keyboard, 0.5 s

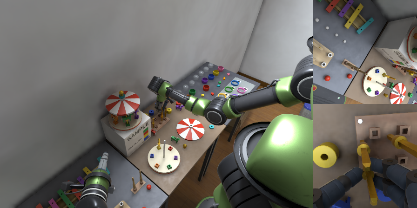R 34 882 858, -5 100 -6, -64 -7 -76, 3, tips 0 -10 144, 12 10 146, -12 10 146. L -175 597 276, -20 81 55, 16 -52 84, 126, tips 0 75 145, 12 -74 147, -12 -74 147. Base. Camera 934, 0 70 72, 100 0 0

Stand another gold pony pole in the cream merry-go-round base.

R> r15 x3
